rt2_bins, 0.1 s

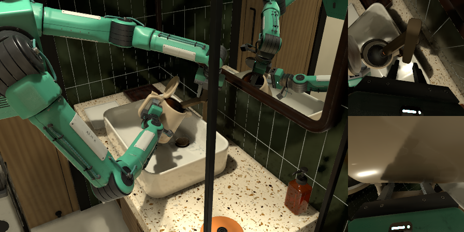R 542 158 1023, 32 95 -3, -47 13 -87, 69. L 736 27 1092, -2 35 -94, 77 -59 -24, 38. Base. Camera 138 -1040 1746, 33 78 -52, 91 -41 -3

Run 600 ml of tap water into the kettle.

0 119 129 128 127 126 128 75 118 130 141 123 128 121 195 128 128 128
